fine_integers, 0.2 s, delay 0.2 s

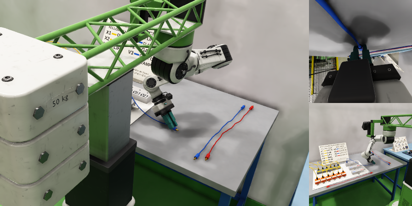R 524 39 870, -12 -69 -71, 98 -17 0, 15. Base. Camera -712 -485 1813, 76 39 -53, 50 -86 8
52428,3929,86971,19362,16276,-7937,1478,0,0,0

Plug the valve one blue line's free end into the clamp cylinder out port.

52602,4362,88190,19364,16274,-7936,0,14,-21,-1
